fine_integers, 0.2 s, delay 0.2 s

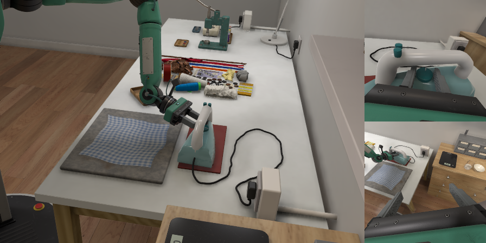R 449 -35 461, 41 69 -60, 91 -37 20, 110. L 478 648 97, 87 41 -26, 43 -90 1, 40. Camera 1315 -102 759, -68 54 -50, 60 80 4
44900,-3501,46113,-20317,-15235,-11819,11000,47807,64825,9721,-22532,-5179,-17231,4017

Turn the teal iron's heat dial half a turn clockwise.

44920,-3509,46108,-20312,-15228,-11837,11000,47637,65040,9887,-23344,-3616,-17807,5017
